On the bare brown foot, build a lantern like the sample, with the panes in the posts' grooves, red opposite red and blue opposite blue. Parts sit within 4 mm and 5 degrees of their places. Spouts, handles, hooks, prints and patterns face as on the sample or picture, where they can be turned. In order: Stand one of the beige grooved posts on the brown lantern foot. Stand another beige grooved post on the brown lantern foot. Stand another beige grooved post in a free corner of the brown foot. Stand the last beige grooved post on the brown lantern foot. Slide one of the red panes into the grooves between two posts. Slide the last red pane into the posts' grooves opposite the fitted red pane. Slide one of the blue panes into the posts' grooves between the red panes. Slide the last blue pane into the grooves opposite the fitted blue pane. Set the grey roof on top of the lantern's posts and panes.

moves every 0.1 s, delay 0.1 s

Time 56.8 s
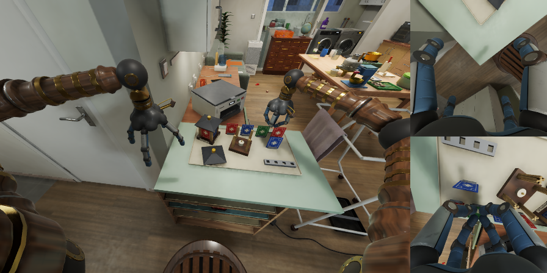C545 R606636415499600500424499565016t500481677i516500676m500517676r484500676e641567316 L447608351500600500600500496195t500610679i610500679m500390679r390500679e352549309

R543498524500510499500t500507497i489500495m500489495r510500495e484501515
R542500524501509499500t500500501i502501502m500502502r498501502e482502516
R535506520501508499500t500501500i500501500m500499500r501500500e481503516
R526512515501506499500t500496503i508500504m500507504r492500504
R515513508501504498500t500497501
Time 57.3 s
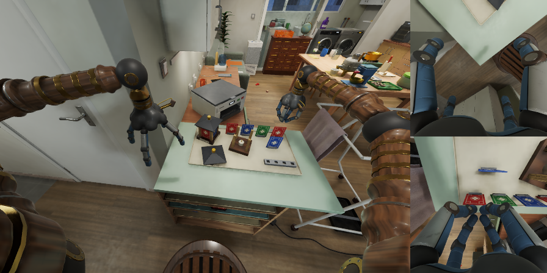C545 R628636428499600499436500576015t500482678i516500676m500516677r484500677e634565323 L447608351500600500600500496195t500610679i610500679m500390679r390500679e352549309

R504510502
R499506499
Rm500501500
R500499499500500500500
R500499499
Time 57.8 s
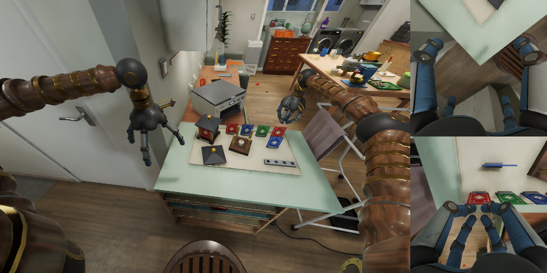C545 R630640430500600500437500578022t500479679i521500679m500520679r479500679e632568325 L447607351500600500600500496195t500610679i610500679m500390679r390500679e352549309

hold
hold
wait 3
R498499498
hold
hold
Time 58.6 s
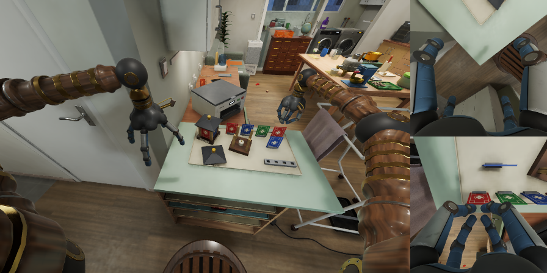C545 R630640430500600500437500578022t500479679i521500679m500520679r479500679e632568325 L447608351500600500600500496195t500610679i610500679m500390679r390500679e352549309

R500498499
hold
R499500499
R499504499
R499510498
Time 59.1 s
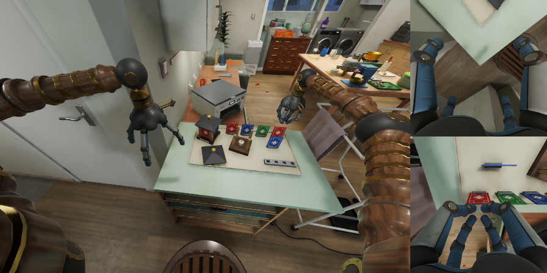C545 R630641430500600500437500578022t500479679i521500679m500520679r479500679e631568325 L447608351500600500600500496195t500610679i610500679m500390679r390500679e352549309

R499519498
R500525499500501500500
R500523499
R499517499t500502500i498500500m500497500r503500500
R499513498t500505500i495500500m500495500r505500500
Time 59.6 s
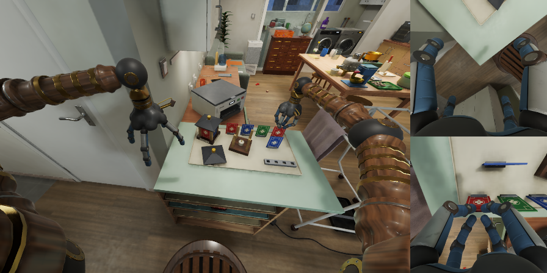C545 R630652430500600500438500579022t500479679i521500679m500520679r479500679e631574325 L447608351500600500600500496195t500610679i610500679m500390679r390500679e352549309

R499510498m500495500r505500500e494504505
R500504499t500505500i495500500m500494500r506500500
Rt500505500i495500500m500494500r506500500
Rt500505500i495500500m500494500r506500500
Rt500501500i499500500m500498499r502500499
